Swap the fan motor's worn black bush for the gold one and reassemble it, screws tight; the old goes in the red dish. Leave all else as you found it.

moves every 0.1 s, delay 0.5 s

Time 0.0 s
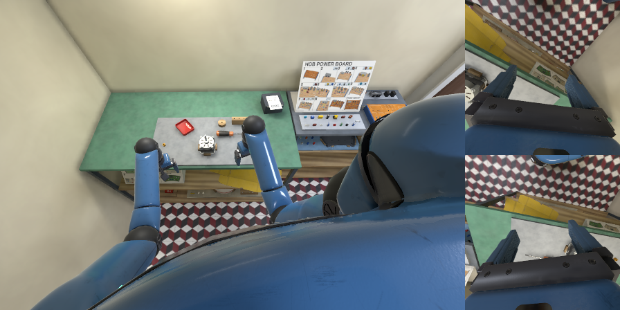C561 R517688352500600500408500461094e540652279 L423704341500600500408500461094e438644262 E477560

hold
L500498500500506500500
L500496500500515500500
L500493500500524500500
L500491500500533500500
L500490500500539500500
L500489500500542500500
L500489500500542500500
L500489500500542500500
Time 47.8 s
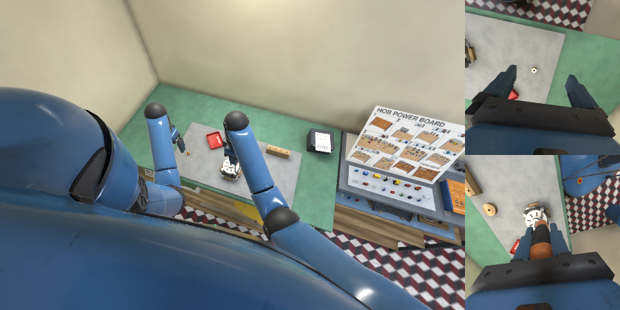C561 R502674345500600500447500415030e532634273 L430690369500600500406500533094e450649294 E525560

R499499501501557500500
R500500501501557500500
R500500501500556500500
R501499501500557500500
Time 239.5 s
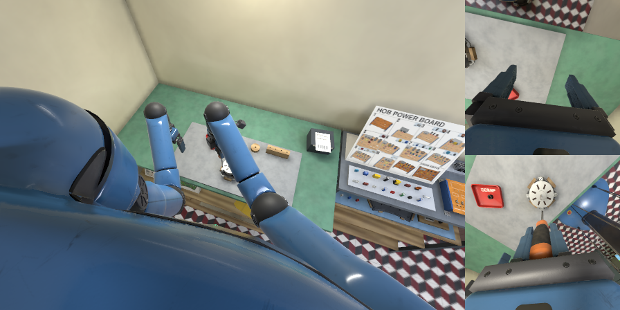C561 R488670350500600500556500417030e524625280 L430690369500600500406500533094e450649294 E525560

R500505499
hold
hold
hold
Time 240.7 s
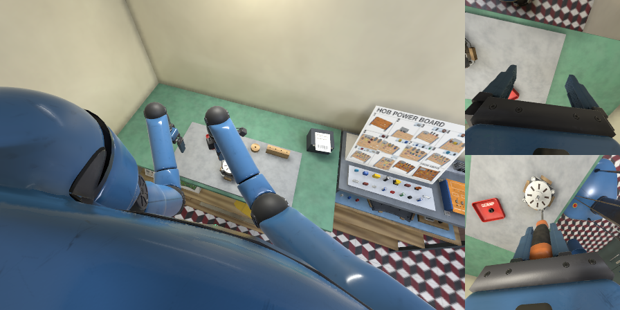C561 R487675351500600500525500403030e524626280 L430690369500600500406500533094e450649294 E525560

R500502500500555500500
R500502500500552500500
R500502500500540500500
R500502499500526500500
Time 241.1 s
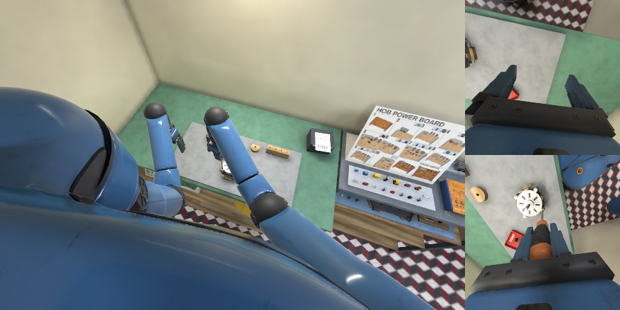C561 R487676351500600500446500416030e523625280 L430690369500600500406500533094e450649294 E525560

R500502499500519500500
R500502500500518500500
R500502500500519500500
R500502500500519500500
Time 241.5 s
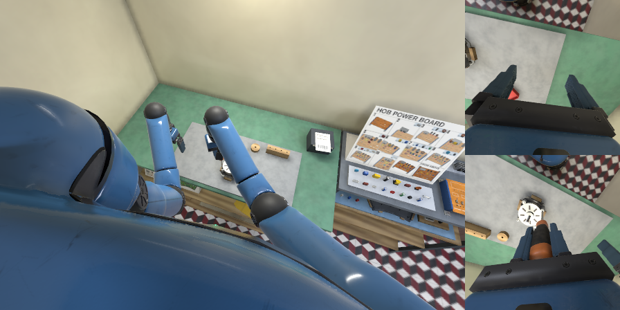C561 R487676351500600500402500482030e523625280 L430690369500600500406500533094e450649294 E525560

R500502500500518500500
R500502500500518500500
R500502500500518500500
R500502500500518500500
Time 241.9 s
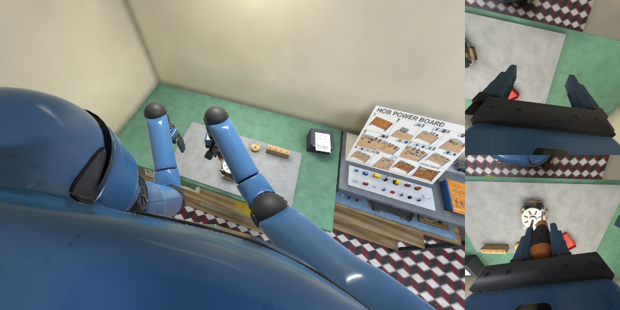C561 R487676351500600500401500517030e523625280 L430690369500600500406500533094e450649294 E525560

R500502500500518500500
R500502500501521500500
R500502500501534500500
R500502500500545500500
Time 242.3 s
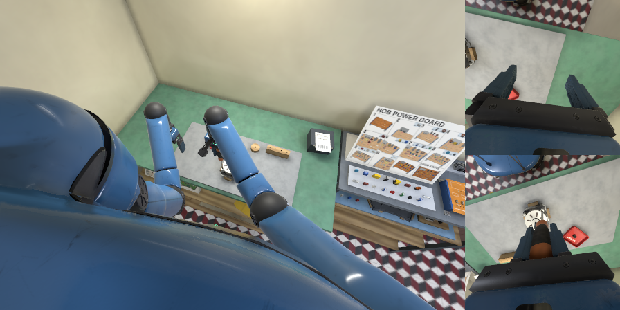C561 R487676351500600500410500543030e523625281 L430690369500600500406500533094e450649294 E525560

R500502500500538500500
R500502500500526500500
R500502500500520501500
R500502500501518501500
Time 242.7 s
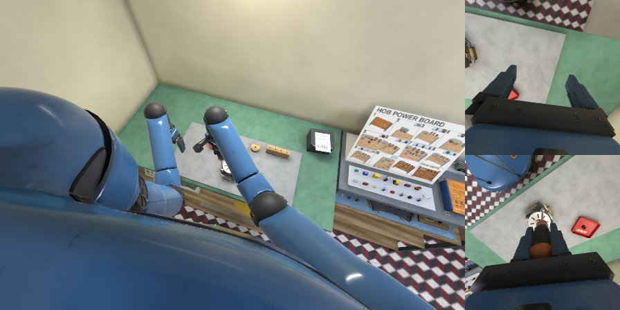C561 R487676351500600500426500567030e523625281 L430690369500600500406500533094e450649294 E525560

R500502500501518500500
R500502500500521500500
R500502500500534500500
R500502500500545500500
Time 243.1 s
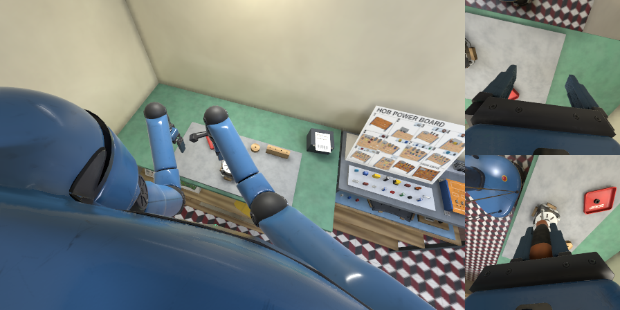C561 R487676351500600500471500596030e523625281 L430690369500600500406500533094e450649294 E525560

R500502500500538500500
R501502500500526500500
R501502500501520500500
R500502500501518500500
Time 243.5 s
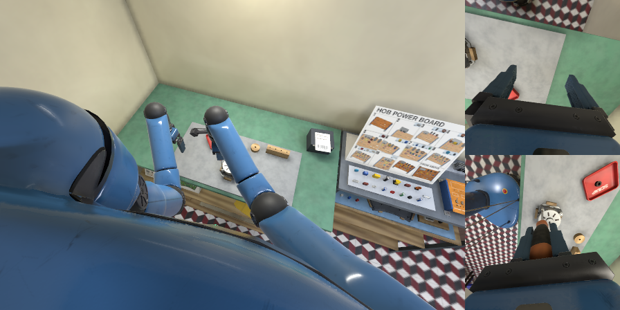C561 R487676351500600500500500600030e523625281 L430690369500600500406500533094e450649294 E525560

R500502500500518500500
R500501500500517500500
R500498500500511500500
R500494500500500500500
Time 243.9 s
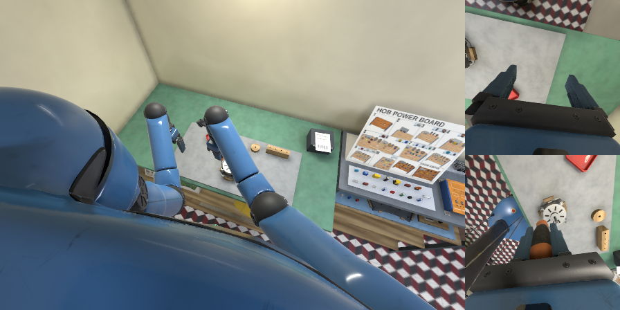C561 R487676351500600500552500585030e523625281 L430690369500600500406500533094e450649294 E525560

R500493500500476500500
R500496499500454500500
R500499499500445500500
R499500499500444500500
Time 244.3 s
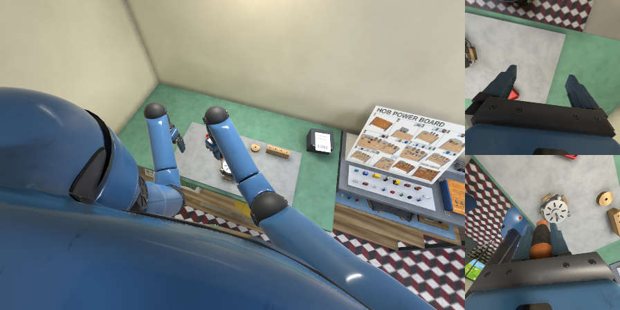C561 R487676351500600500573500568030e523625281 L430690369500600500406500533094e450649294 E525560

R499499500499443500500
R500499500499443500500
R500499500500443501500
R500500499500444501500
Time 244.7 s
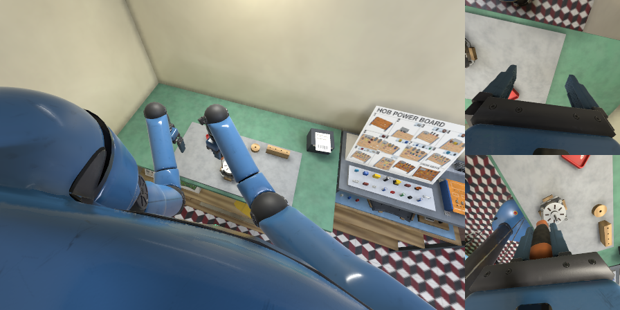C561 R487674351500600500546500589030e523625280 L430690369500600500406500533094e450649294 E525560

R500500499500444500500
R500500499500443500500
R500499499499443500500
R501499499499443499500
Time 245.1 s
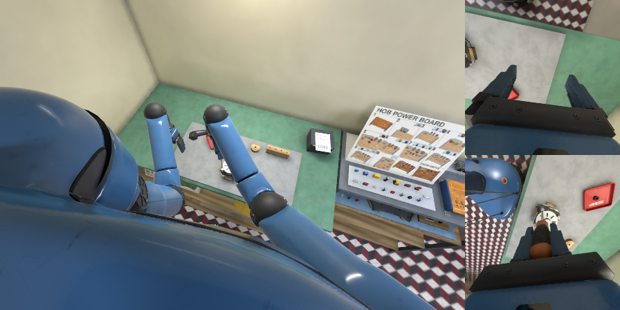C561 R487674351500600500462500593030e523625280 L430690369500600500406500533094e450649294 E525560

R501499499500443500500
R500500499500443500500
R501500500500443500500
R501499500500443500500
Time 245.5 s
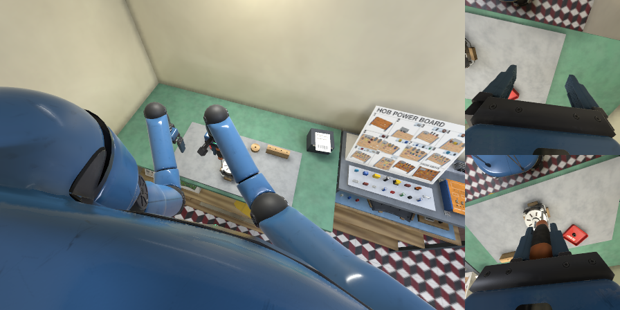C561 R487674351500600500405500531030e523625280 L430690369500600500406500533094e450649294 E525560

R501499500500444500500
R500500500500444500500
R500500500500443500500
R500499500500446500500
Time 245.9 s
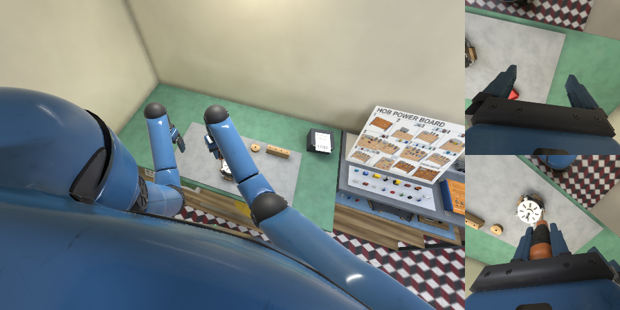C561 R487674350500600500415500447030e523625280 L430690369500600500406500533094e450649294 E525560

R500499500500459500500
R500499500500473500500
R501499500500480500500
R501499500500481500500
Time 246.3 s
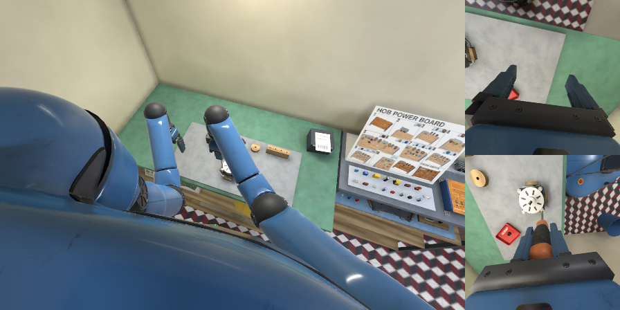C561 R487674350500600500486500401030e524625280 L430690369500600500406500533094e450649294 E525560

R500500500500481500500
R500501500500483500500
R500504500500490500500
R500507499
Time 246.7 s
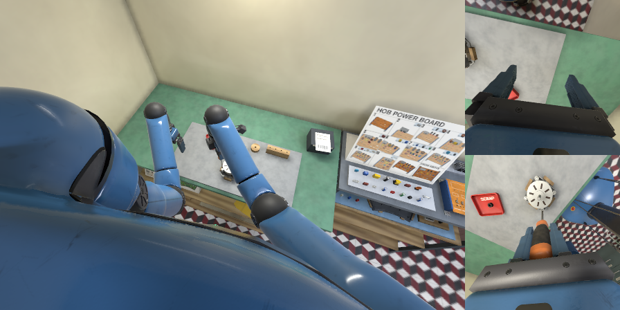C561 R487674350500600500547500412030e524626280 L430690369500600500406500533094e450649294 E525560

R500506499
R500503500500500500500
hold
hold
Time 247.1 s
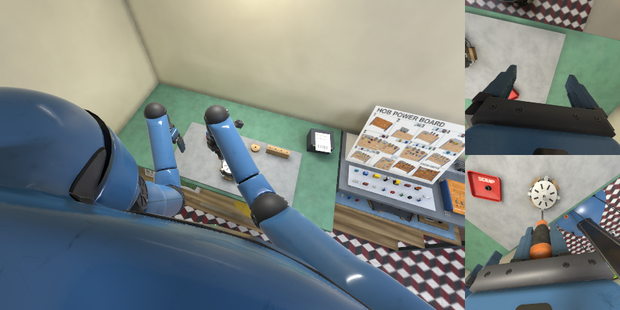C561 R488674351500600500570500429030e524625280 L430690369500600500406500533094e450649294 E525560

R500502500500524500500
R500503499500549500500
R500503499500557500500
R500503499500557500500
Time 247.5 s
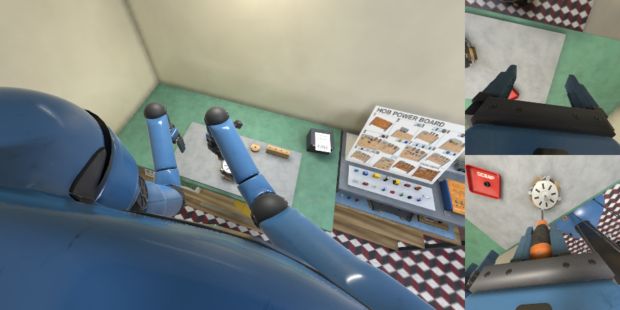C561 R487676351500600500572500431030e524626280 L430690369500600500406500533094e450649294 E525560

R500503499500558500500
R500503500500558500500
R500503500500558500500
R500503500500558500500
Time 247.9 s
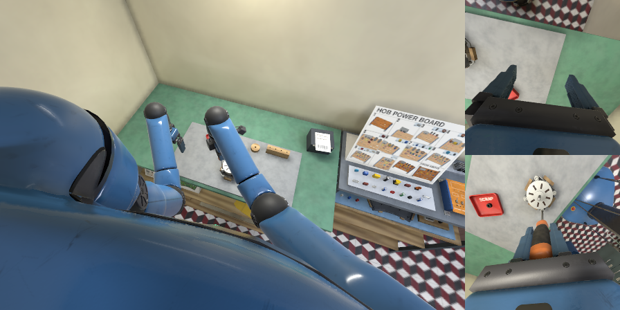C561 R487676351500600500534500406030e524625280 L430690369500600500406500533094e450649294 E525560

R499503500500558500500
R499503500500558500500
R500503499501558500500
R500503500501558500500
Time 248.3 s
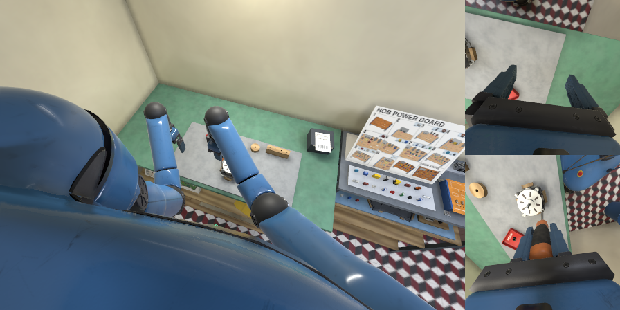C561 R487676351500600500450500413030e524625280 L430690369500600500406500533094e450649294 E525560

R500503500500558500500
R500503500500557500500
R500503500500557500500
R500503500500558500500
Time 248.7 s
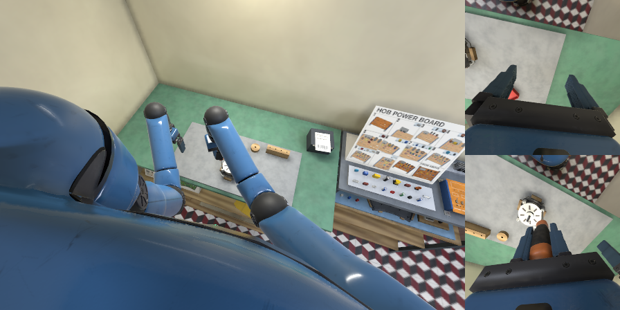C561 R487676351500600500401500483030e523625281 L430690369500600500406500533094e450649294 E525560

R500503500501558500500
R501503500501558500500
R501503500501558500500
R501503500500558500500
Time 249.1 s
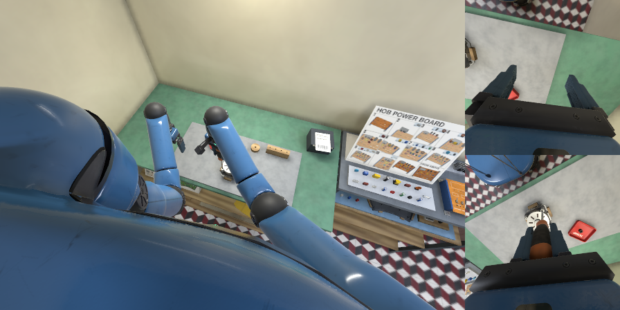C561 R487676351500600500423500564030e523625280 L430690369500600500406500533094e450649294 E525560

R501503500500558500500
R501502500500554500500
R500498500500534500500
R500494500500508500500
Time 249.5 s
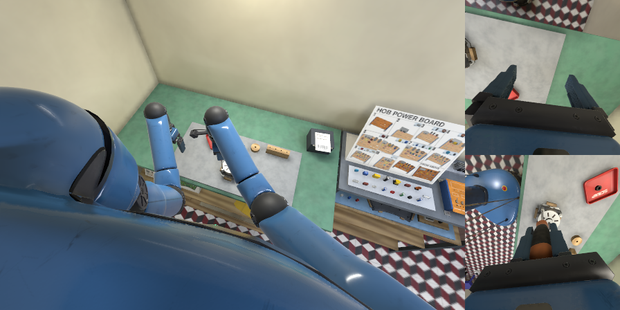C561 R487676351500600500500500600030e523625281 L430690369500600500406500533094e450649294 E525560

R500493500500478500500
R500496499500455500500
R499499499500446500500
R499500499500443500500
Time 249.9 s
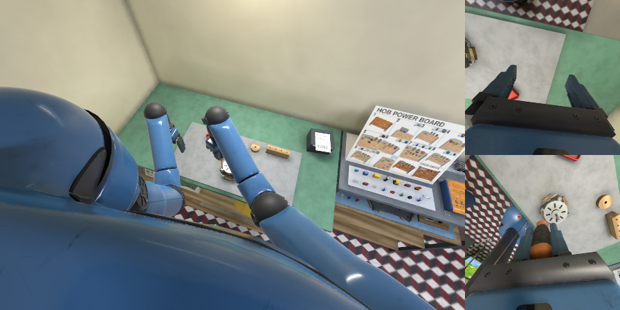C561 R487676351500600500572500570030e524625280 L430690369500600500406500533094e450649294 E525560

R500500500500443500500
R500500500500443500500
R500500499499443500500
R500499499499443500500
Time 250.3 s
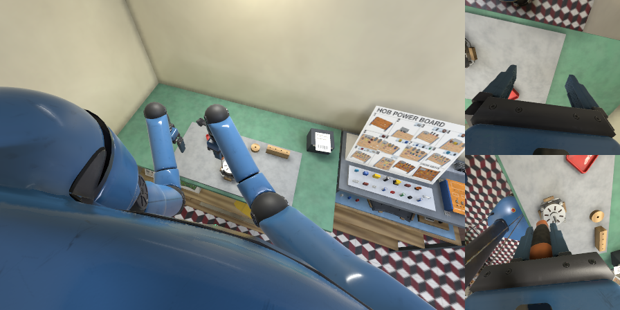C561 R487674351500600500537500593030e524625280 L430690369500600500406500533094e450649294 E525560

R500499499500444500500
R500499499500444500500
R500500499499443500500
R500499500499443500500
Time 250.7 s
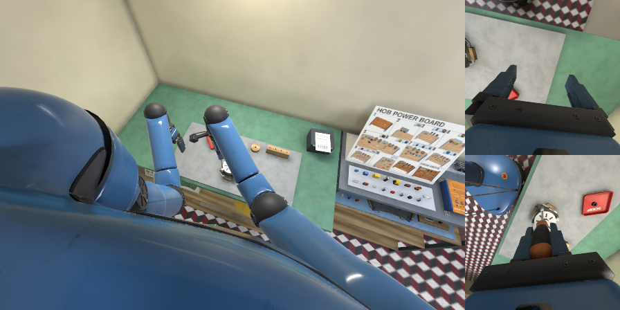C561 R487674351500600500452500588030e523625280 L430690369500600500406500533094e450649294 E525560

R501499500500443500500
R501500500500443500500
R501500499500443500500
R500499499500443500500
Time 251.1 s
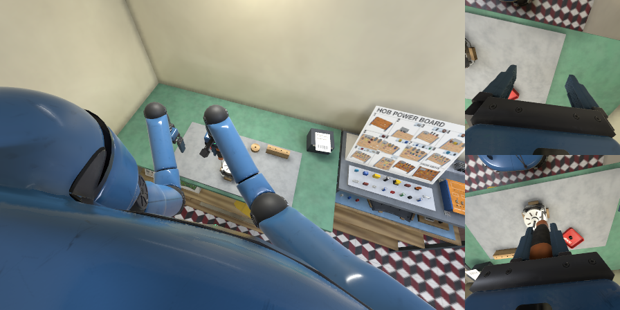C561 R487674350500600500402500521030e523625280 L430690369500600500406500533094e450649294 E525560

R500499500500444500500
R500499500499444500500
R501500500499443500500
R501500500500443500500
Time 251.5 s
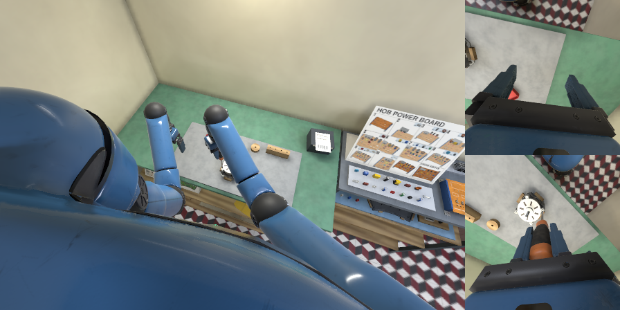C561 R487674350500600500422500438030e523625280 L430690369500600500406500533094e450649294 E525560

R500500500500443500500
R500500500500447500500
R500504500500467500500
R500508500
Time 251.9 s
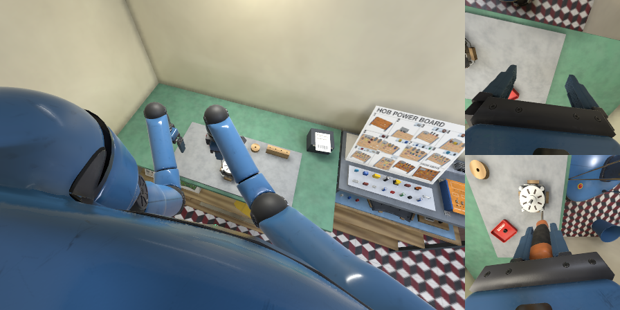C561 R487674350500600500496500400030e523625280 L430690369500600500406500533094e450649294 E525560

R500506499500498500500
hold
hold
hold
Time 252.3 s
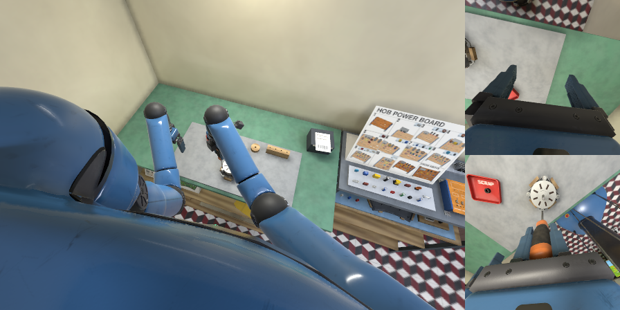C561 R487674351500600500569500428030e523625280 L430690369500600500406500533094e450649294 E525560

R501503500500525501500
R500503500500549501500
R500503500500557500500
R499503499500557500500
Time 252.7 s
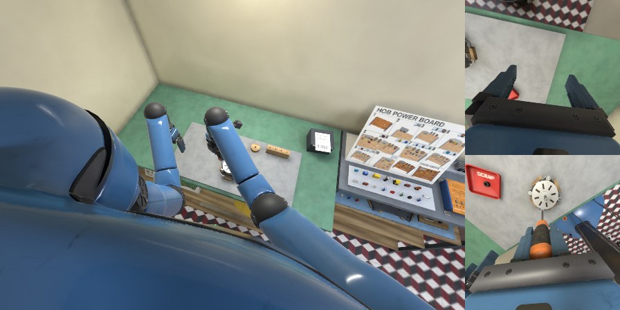C561 R487676351500600501573500431030e524626280 L430690369500600500406500533094e450649294 E525560

R500503499500558500500
R500503500500558500500
R500503500500558500500
R500503500500555500500
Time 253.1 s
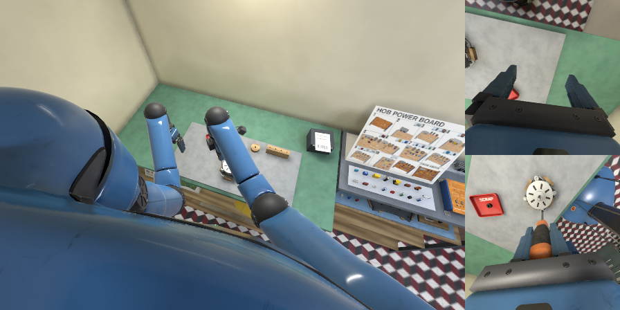C561 R487676351500600500534500406030e524626280 L430690369500600500406500533094e449649294 E525560

R500503500501542500500
R500503500501528500500
R500503500500521500500
R500503500500520500500
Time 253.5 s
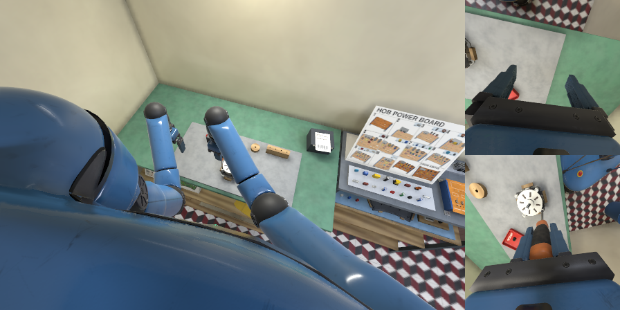C561 R487676351500600500450500414030e524625280 L430690369500600500406500533094e450649294 E525560

R500503500500520500500
R500503500500522500500
R500503500501535500500
R500503500501550500500
